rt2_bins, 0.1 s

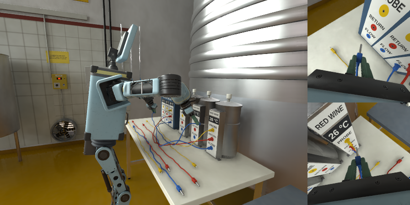R 503 -346 247, 47 -29 -83, -52 -85 0, 15. L 485 378 148, 46 33 -82, 58 -81 0, 15. Base. Camera -92 -1095 546, 35 92 -18, 93 -36 1

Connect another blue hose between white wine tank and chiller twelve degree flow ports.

0 131 144 124 128 127 142 255 132 131 130 128 128 116 255 128 128 128
